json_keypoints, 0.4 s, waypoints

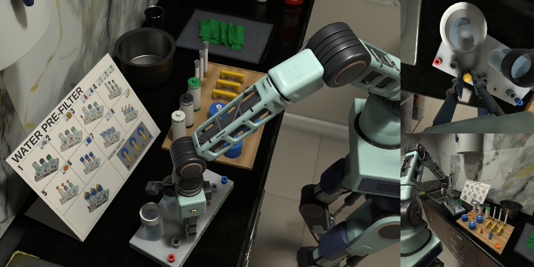R 495 318 62, 0 0 -100, 39 -92 0, 23. Base. Camera 370 883 1082, 11 -65 -75, -98 -17 0
{"arm": {"points": [494.5, 317.2, 181.5, 486.7, 337.4, 61.6, 503.1, 298.2, 61.4]}, "base": [0.0, 0.0, 0.000]}

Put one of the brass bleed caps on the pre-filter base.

{"arm": {"points": [494.1, 316.6, 181.5, 498.6, 325.4, 61.5, 489.7, 307.5, 61.5]}}
